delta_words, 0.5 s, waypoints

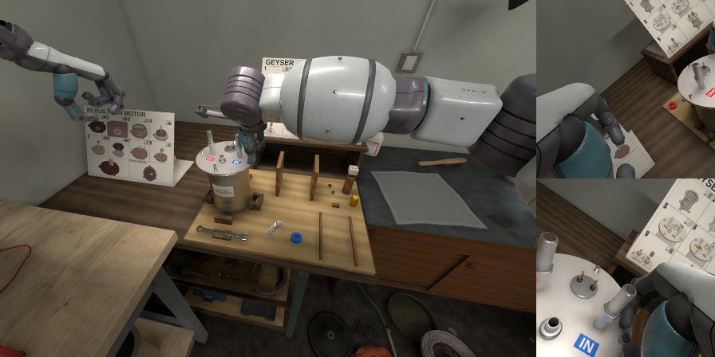R -47 352 528, -1 100 1, 19 -1 98, 6, tips 17 37 132, 34 70 134, 9 56 91. L -413 209 492, -1 100 0, -38 0 -92, 16, tips 24 -33 133, 26 -83 135, 8 -55 93. Base. Head 11 40. Camera 578, 0 64 77, 100 0 0

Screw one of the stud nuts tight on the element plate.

R right 0 ccw 1 close 6t502510499i500490498m500500500 L up 1 near 1 tipaway 0 close 1t500499499i500500500m500500500 B500500500
